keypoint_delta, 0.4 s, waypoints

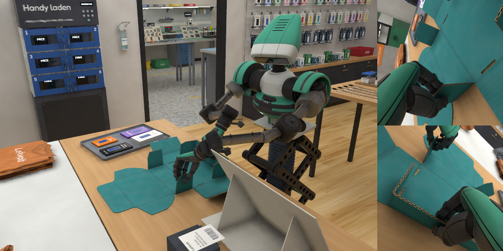R 98 651 1306, 0 100 -3, -85 -1 -52, 0, tips 14 33 124, 20 45 123, 4 46 123, -12 47 121, -27 49 109. L -32 646 1104, -36 90 -23, 54 1 -84, 0, tips 15 -38 124, 21 -52 124, 4 -51 125, -13 -50 122, -28 -50 110. Base. Camera 706, -1 35 94, 100 2 0

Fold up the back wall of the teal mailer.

R493512496500501501500501501t504524491i500493497m500497499r501498499l500500500 L524498517482487481477487489t502480492i499509496m500507497r501504498l500500500 B500500500
